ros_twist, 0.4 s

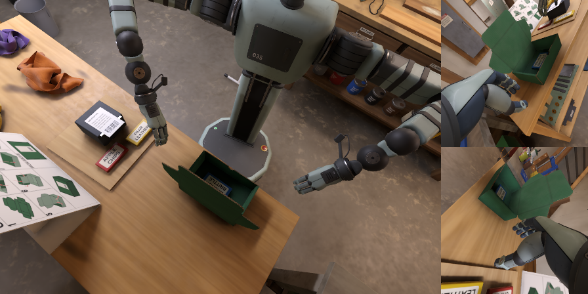R 443 -251 134, 18 -7 -98, 54 84 4, 69, tips 12 -2 104, 17 80 105, 3 80 105, -10 80 102. L 418 241 161, -1 -22 -98, -76 64 -13, 26, tips 13 -20 104, 17 -59 105, 4 -59 105, -10 -59 102. Base. Camera 740 19 805, -45 -8 -89, -37 92 11

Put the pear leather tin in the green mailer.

right_twist: {linear: {x: -0.033, y: -0.140, z: -0.002}, angular: {x: -0.08, y: -0.05, z: 0.68}}
right_gripper: {position: 0.068}
right_thumb: {thumb_x: 0.000, thumb_y: 0.000, thumb_z: 0.000}
right_index: {index_x: 0.000, index_y: 0.000, index_z: 0.000}
right_middle: {middle_x: 0.000, middle_y: 0.000, middle_z: 0.000}
right_ring: {ring_x: 0.000, ring_y: 0.000, ring_z: 0.000}
left_twist: {linear: {x: 0.000, y: 0.000, z: 0.000}, angular: {x: 0.00, y: 0.00, z: 0.00}}
left_gripper: {position: 0.027}
left_thumb: {thumb_x: 0.000, thumb_y: 0.000, thumb_z: 0.000}
left_index: {index_x: 0.000, index_y: 0.000, index_z: 0.000}
left_middle: {middle_x: 0.000, middle_y: 0.000, middle_z: 0.000}
left_ring: {ring_x: 0.000, ring_y: 0.000, ring_z: 0.000}
cmd_vel: {linear: {x: 0.000, y: 0.000}, angular: {z: 0.000}}
